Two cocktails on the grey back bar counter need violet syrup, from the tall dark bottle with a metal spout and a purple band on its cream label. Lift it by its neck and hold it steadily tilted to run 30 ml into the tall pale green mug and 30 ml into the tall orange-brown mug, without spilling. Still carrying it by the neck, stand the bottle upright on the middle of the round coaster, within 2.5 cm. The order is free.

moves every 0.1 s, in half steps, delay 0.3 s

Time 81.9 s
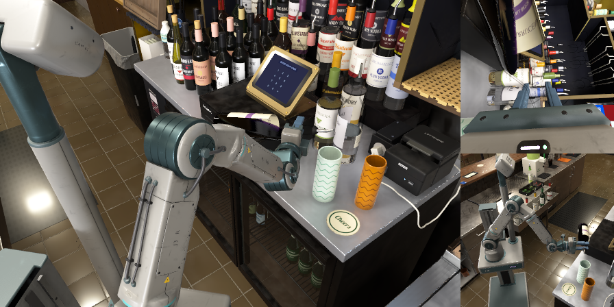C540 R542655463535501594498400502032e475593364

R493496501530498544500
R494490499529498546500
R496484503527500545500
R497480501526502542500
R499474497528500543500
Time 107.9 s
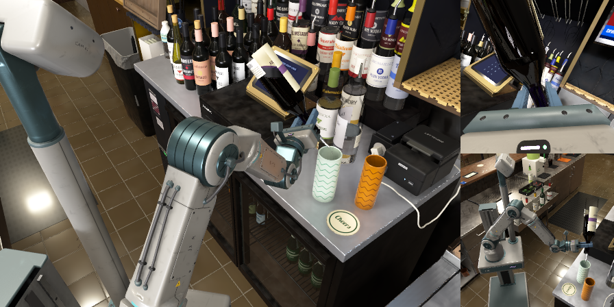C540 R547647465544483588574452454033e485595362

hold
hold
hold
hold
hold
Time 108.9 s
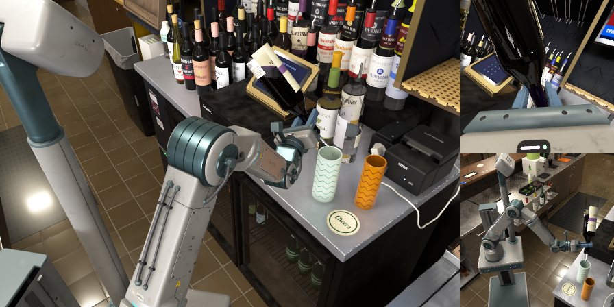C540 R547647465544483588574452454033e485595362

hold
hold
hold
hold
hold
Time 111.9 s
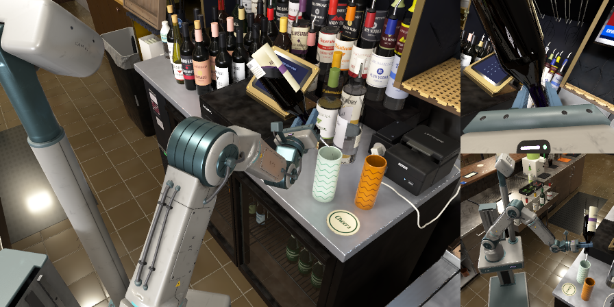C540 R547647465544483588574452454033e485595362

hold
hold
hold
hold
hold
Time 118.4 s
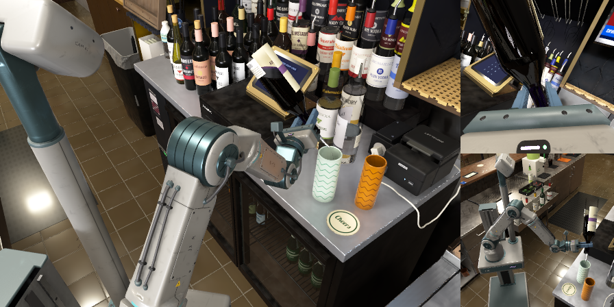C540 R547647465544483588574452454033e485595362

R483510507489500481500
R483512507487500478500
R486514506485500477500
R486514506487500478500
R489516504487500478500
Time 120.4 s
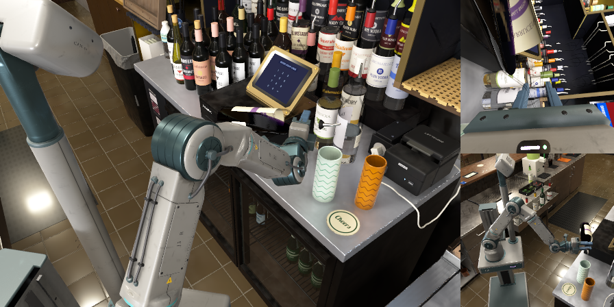C540 R547651464533500594503400499033e479594363

R573492474e544518502
R558498482509500513500e537518503
R531496491513500520500e524512501
R506492496515500528500e511504496
R494486499522502538500e504498491
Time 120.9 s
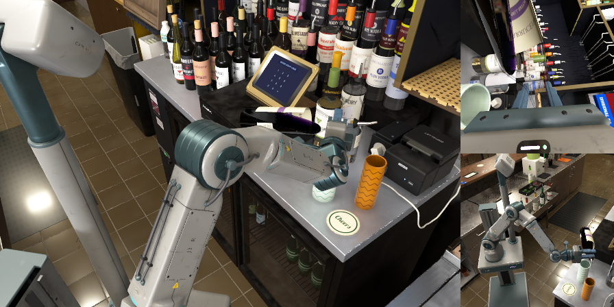C540 R567646456529500596503400499033e488596361

R491484500523500543500e505496489
R495484502524498546500e507496490
R495482502524500546500e506496492
R496486500524500546500e506498492
R496488500523500543500e506500492
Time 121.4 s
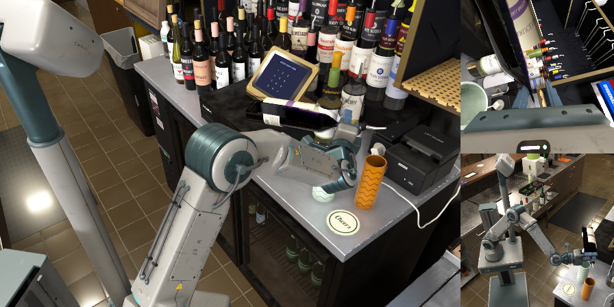C540 R571646456530495595519402489033e492598361

R501492498523498543500
R504494496523500543500
R504496496522500540500
R507500495521500539500
R511502492521500539500
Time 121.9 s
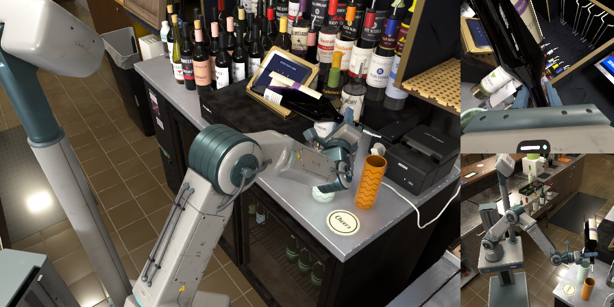C540 R570644457532489594548416474033e493598360

R514502489522500538504
R514500489519500534500
R511498492515500528500
R508498493513500524500
R505498494511500519500
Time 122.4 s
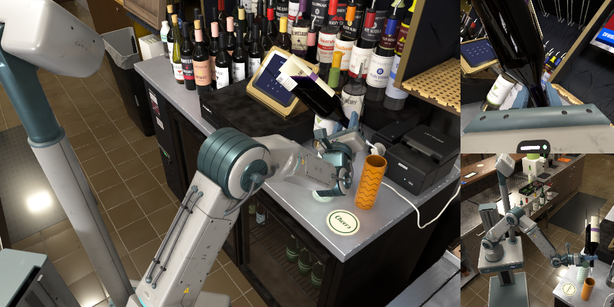C540 R573645455536484592570439462033e497600359

hold
hold
hold
hold
hold
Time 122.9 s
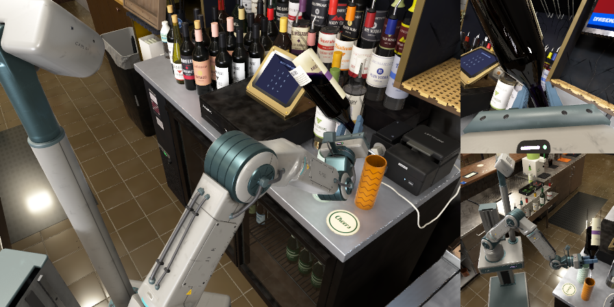C540 R576646454539482590578453457033e499601358

hold
hold
hold
hold
hold
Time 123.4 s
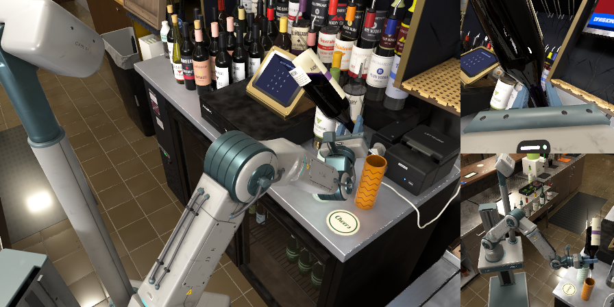C540 R575646454539483590577453458033e499601358

hold
hold
hold
hold
hold
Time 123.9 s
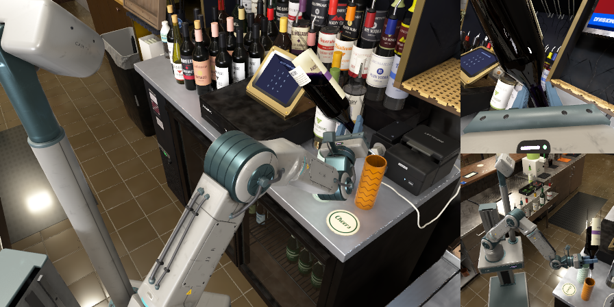C540 R575646454539483590577453458033e499601358

hold
hold
hold
hold
hold
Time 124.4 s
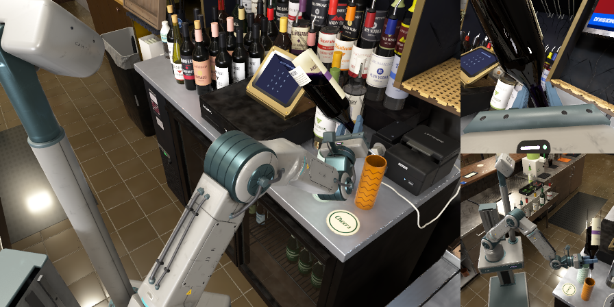C540 R575646454539483590577453458033e499601358

hold
hold
hold
hold
hold
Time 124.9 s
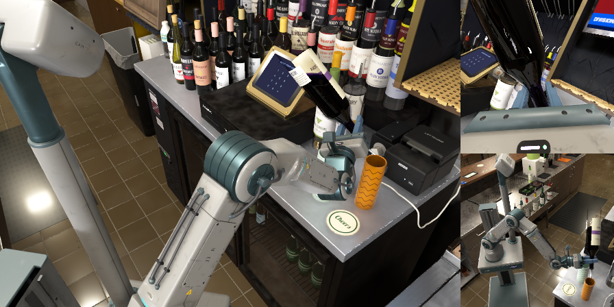C540 R575646454539483590577453458033e499601358

hold
hold
hold
hold
hold
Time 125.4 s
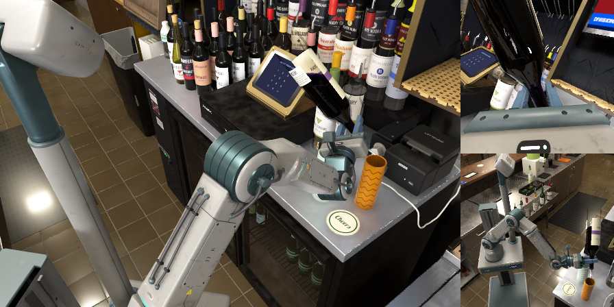C540 R575646454539483590577453458033e499601358

hold
hold
hold
hold
hold
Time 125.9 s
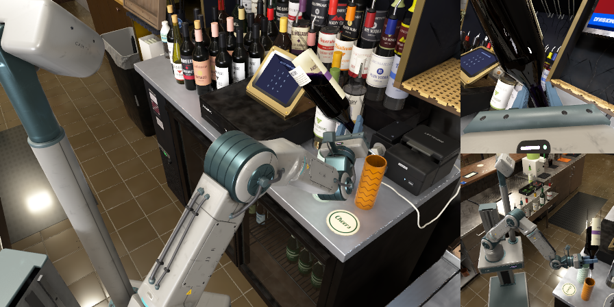C540 R575646454539483590577453458033e499601358

hold
hold
hold
hold
hold
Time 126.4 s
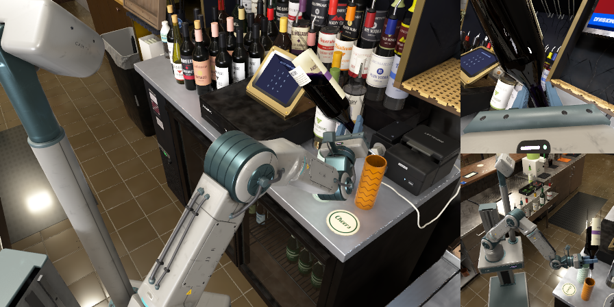C540 R575646454539483590577453458033e499601358

hold
hold
hold
hold
hold
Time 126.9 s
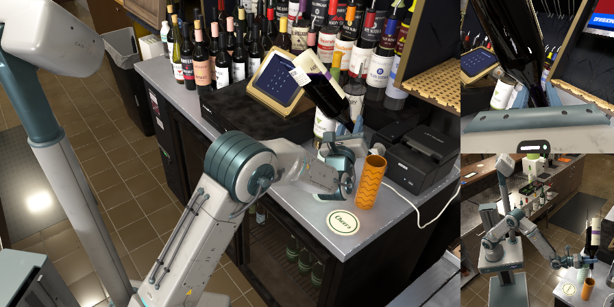C540 R575646454539483590577453458033e499601358

hold
hold
hold
hold
hold
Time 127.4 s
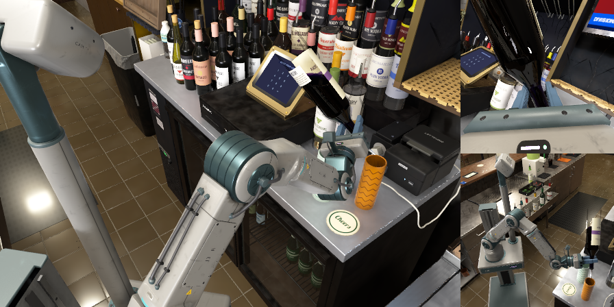C540 R575646454539483590577453458033e499601358

hold
hold
hold
hold
hold
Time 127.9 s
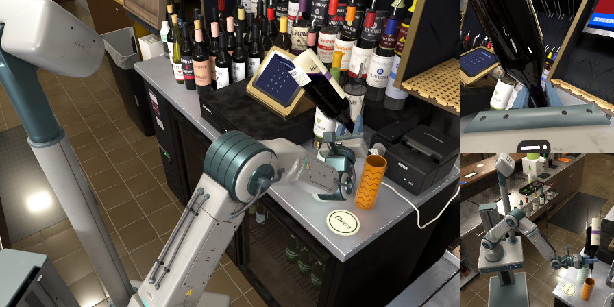C540 R575646454539483590577453458033e499601358

hold
hold
hold
hold
hold
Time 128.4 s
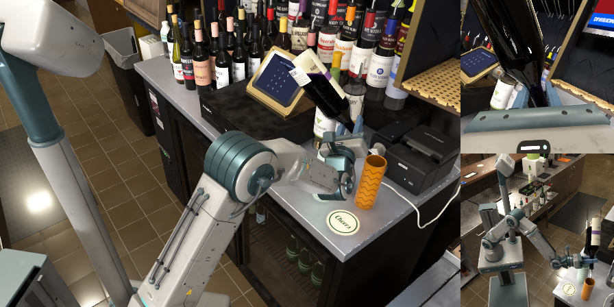C540 R575646454539483590577453458033e499601358

hold
hold
hold
hold
hold
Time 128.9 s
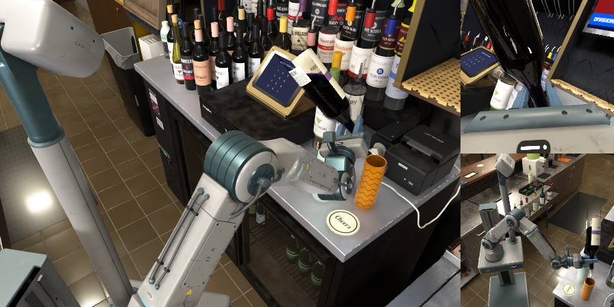C540 R575646454539483590577453458033e499601358

hold
hold
hold
hold
hold
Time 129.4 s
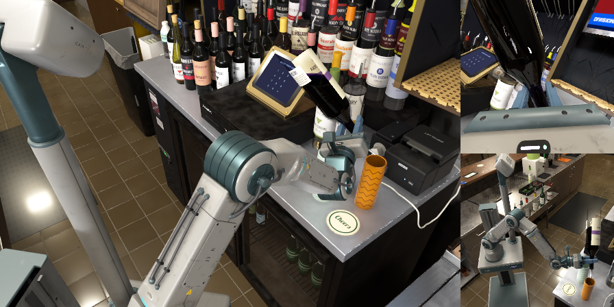C540 R575646454539483590577453458033e499601358

hold
hold
hold
hold
hold
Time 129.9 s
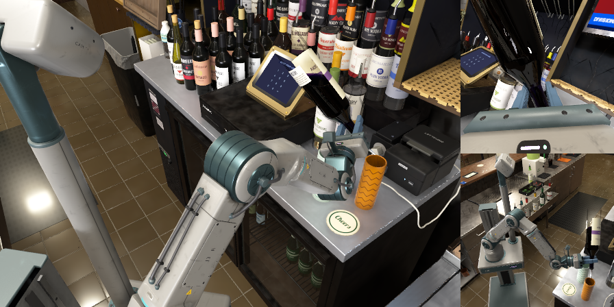C540 R575646454539483590577453458033e499601358

hold
hold
hold
hold
hold
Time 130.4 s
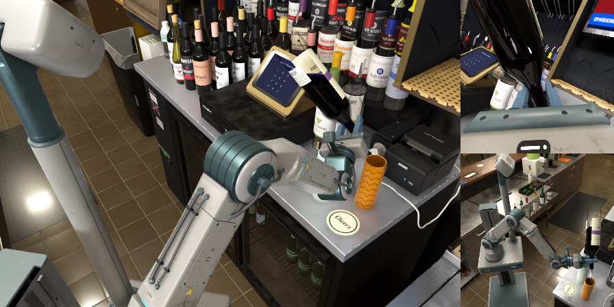C540 R575646454539483590577453458033e499601358

hold
hold
hold
hold
hold
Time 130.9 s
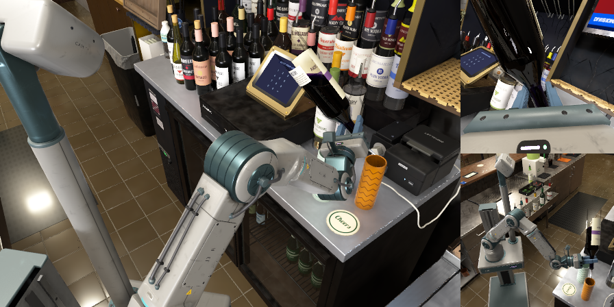C540 R575646454539483590577453458033e499601358

hold
hold
hold
hold
hold
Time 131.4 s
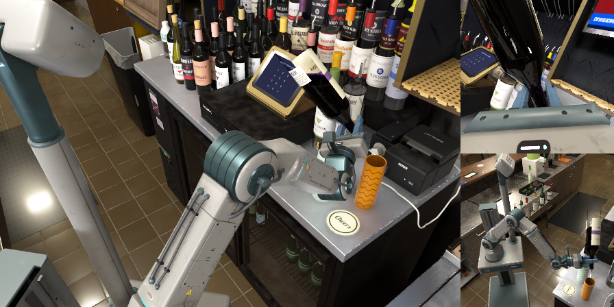C540 R575646454539483590577453458033e499601358

hold
hold
hold
hold
hold
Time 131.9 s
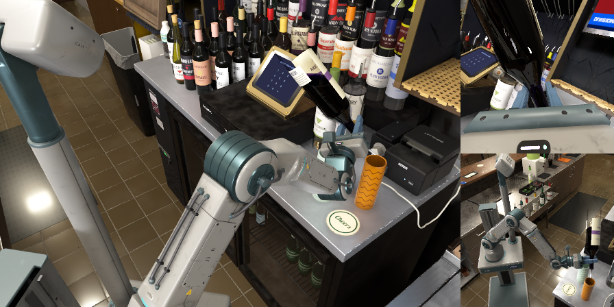C540 R575646454539483590577453458033e499601358

hold
hold
hold
hold
hold
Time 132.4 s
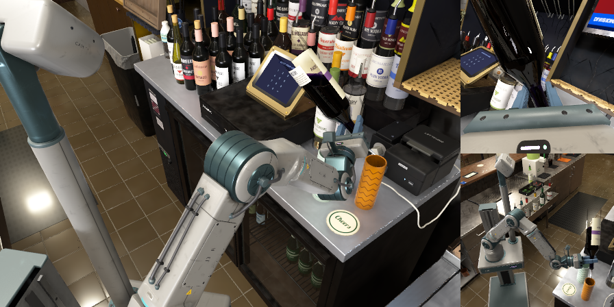C540 R575646454539483590577453458033e499601358

hold
hold
hold
hold
hold
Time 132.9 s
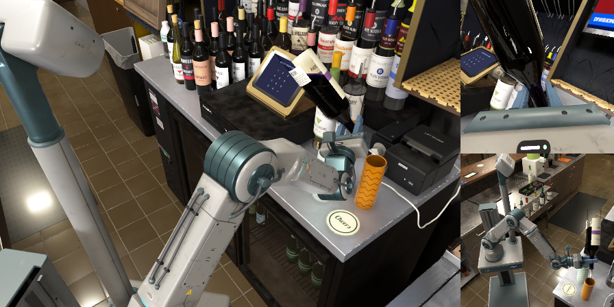C540 R575646454539483590577453458033e499601358

hold
hold
hold
hold
hold
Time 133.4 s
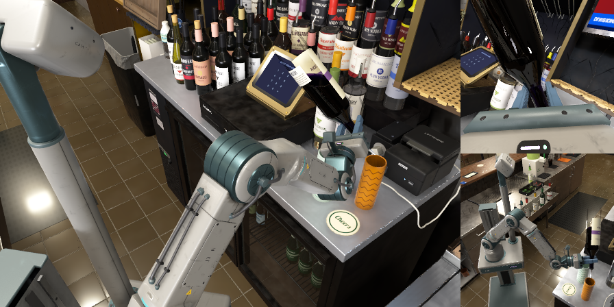C540 R575646454539483590577453458033e499601358

hold
hold
hold
hold
hold
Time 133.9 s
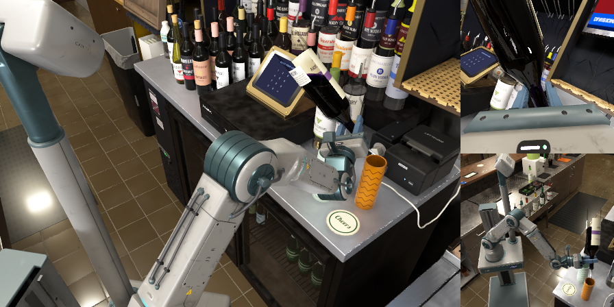C540 R575646454539483590577453458033e499601358

hold
hold
hold
hold
hold
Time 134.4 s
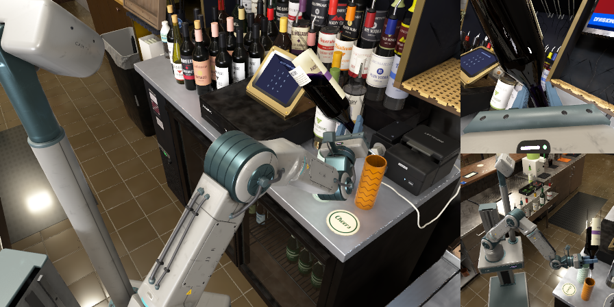C540 R575646454539483590577453458033e499601358

hold
hold
hold
hold
hold
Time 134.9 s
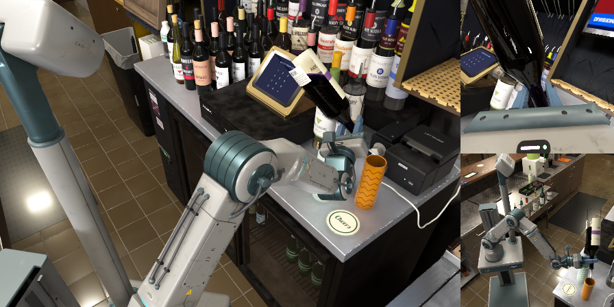C540 R575646454539483590577453458033e499601358

hold
hold
hold
hold
hold
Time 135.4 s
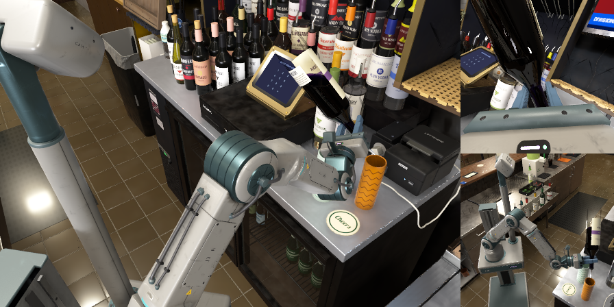C540 R575646454539483590577453458033e499601358

hold
hold
hold
hold
hold
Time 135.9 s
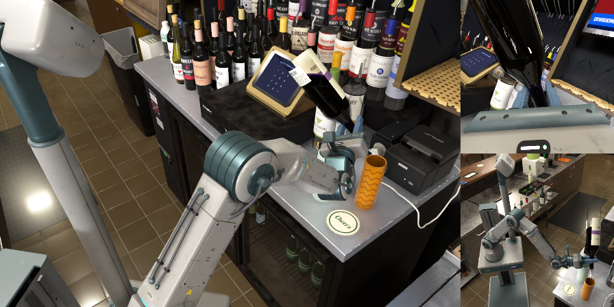C540 R575646454539483590577453458033e499601358

hold
hold
hold
hold
hold
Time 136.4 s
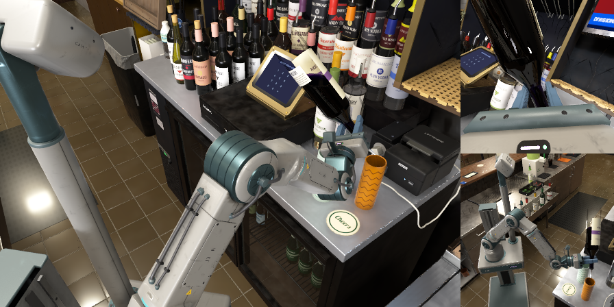C540 R575646454539483590577453458033e499601358

hold
hold
hold
hold
hold
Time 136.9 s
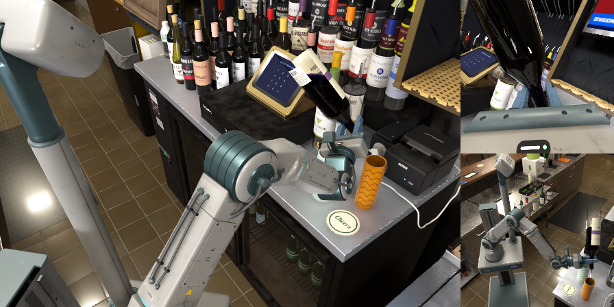C540 R575646454539483590577453458033e499601358

hold
hold
hold
hold
hold
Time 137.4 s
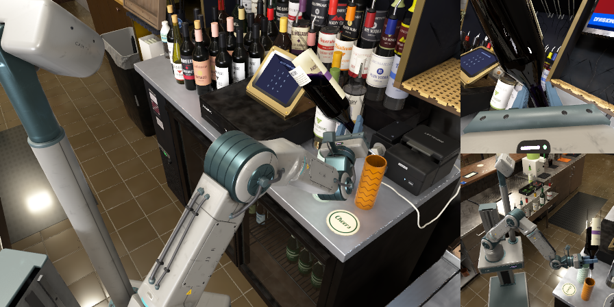C540 R575646454539483590577453458033e499601358

hold
hold
hold
hold
hold
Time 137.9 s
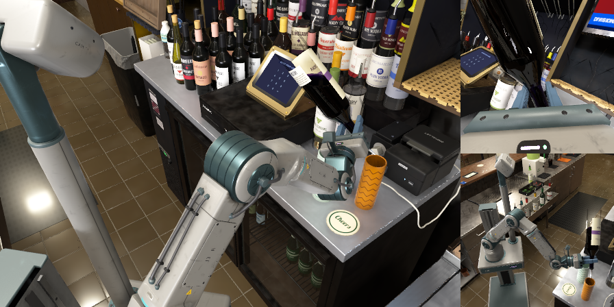C540 R575646454539483590577453458033e499601358

hold
hold
hold
hold
hold
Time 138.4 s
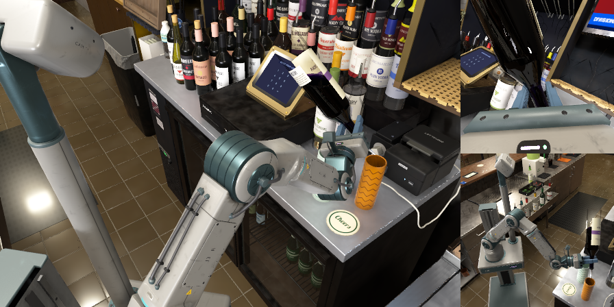C540 R575646454539483590577453458033e499601358

hold
hold
hold
hold
hold
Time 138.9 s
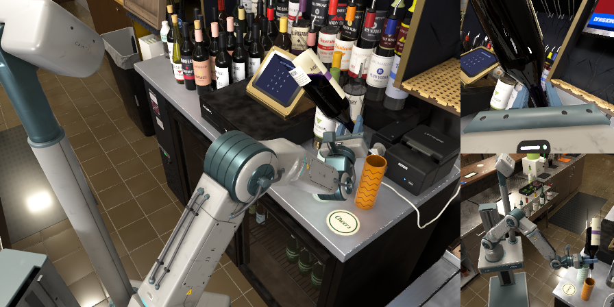C540 R575646454539483590577453458033e499601358

hold
hold
hold
hold
hold
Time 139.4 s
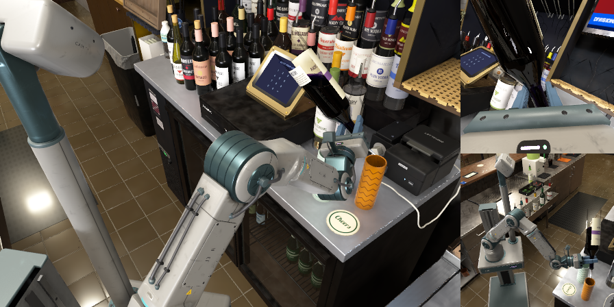C540 R575646454539483590577453458033e499601358

hold
hold
hold
hold
hold
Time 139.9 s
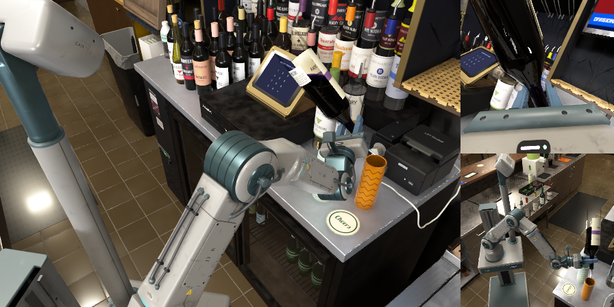C540 R575646454539483590577453458033e499601358

hold
hold
hold
hold
hold
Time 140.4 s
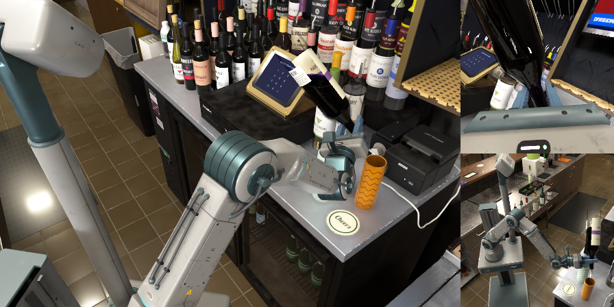C540 R575646454539483590577453458033e499601358

hold
hold
hold
hold
hold
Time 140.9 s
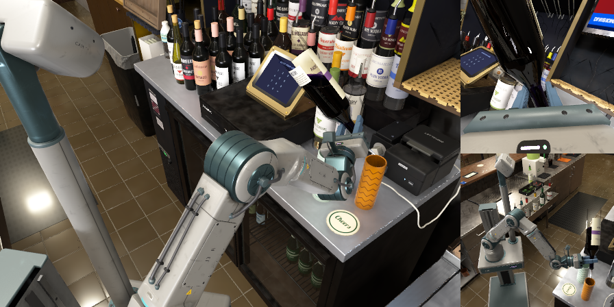C540 R575646454539483590577453458033e499601358

hold
hold
hold
hold
hold
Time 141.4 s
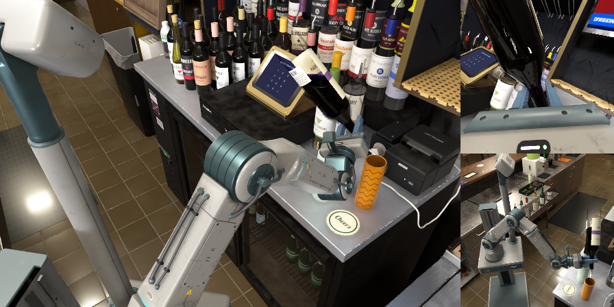C540 R575646454539483590577453458033e499601358

hold
hold
hold
hold
hold
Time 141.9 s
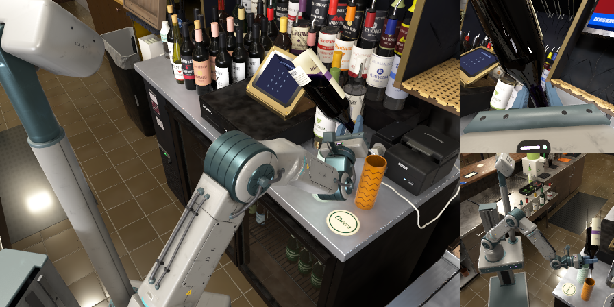C540 R575646454539483590577453458033e499601358

hold
hold
hold
hold
hold
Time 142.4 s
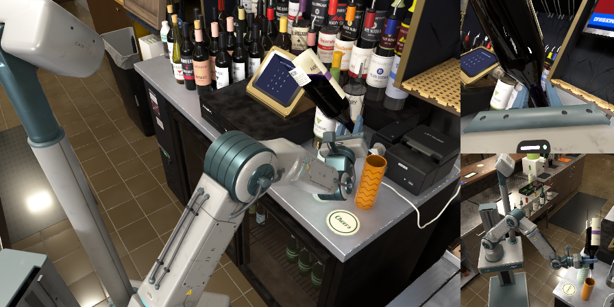C540 R575646454539483590577453458033e499601358

hold
hold
hold
hold
hold
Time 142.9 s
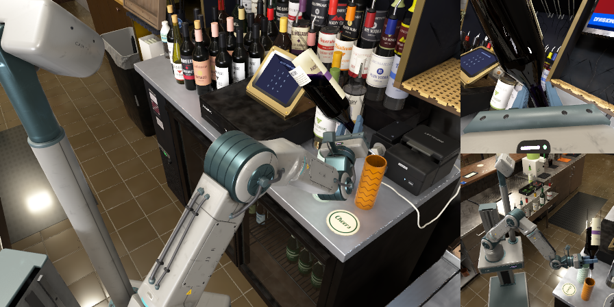C540 R575646454539483590577453458033e499601358

hold
hold
hold
hold
hold
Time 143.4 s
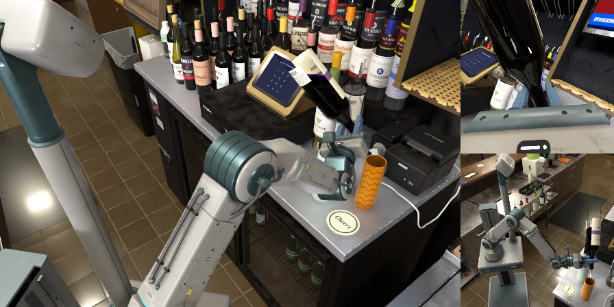C540 R575646454539483590577453458033e499601358

hold
hold
hold
hold
hold
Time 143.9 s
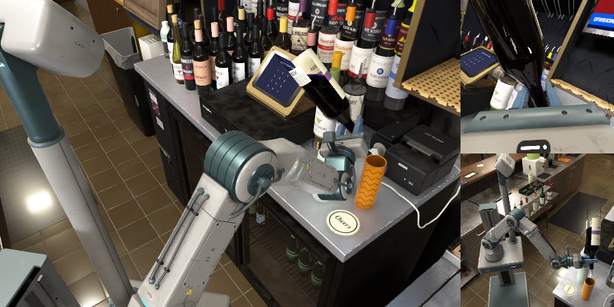C540 R575646454539483590577453458033e499601358

hold
hold
hold
hold
hold
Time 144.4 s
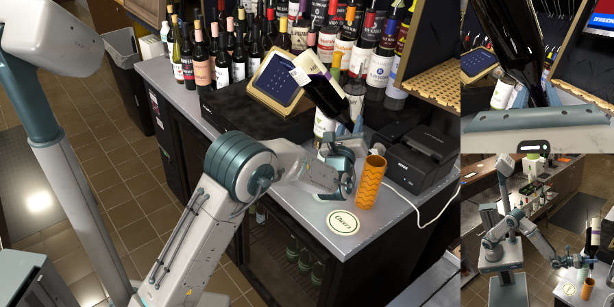C540 R575646454539483590577453458033e499601358

hold
hold
hold
hold
hold
